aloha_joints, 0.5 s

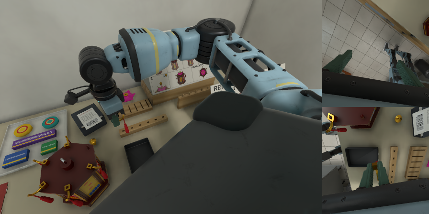R joints 111 40 -95 108 92 -86 -13, 452 -165 1004, -1 1 -100, 99 -16 -1, 13. L joints 130 90 -82 132 -69 112 -134, 279 403 1147, 0 0 -100, 0 -100 0, 110. Torso joints 473. Base. Head -45 46. Camera 125 -57 1394, 49 -49 -72, -71 -71 0
[2.273, 1.569, -1.436, 2.301, -1.203, 1.958, -2.336, 1.00, 1.940, 0.691, -1.655, 1.891, 1.612, -1.506, -0.218, 0.11, 0.473, 0.000, 0.000, 0.000, -0.785, 0.808]

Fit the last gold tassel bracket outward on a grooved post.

[2.275, 1.568, -1.434, 2.302, -1.200, 1.959, -2.333, 1.00, 1.921, 0.395, -1.636, 1.702, 1.614, -1.509, -0.425, 0.08, 0.473, 0.000, 0.000, 0.000, -0.784, 0.809]
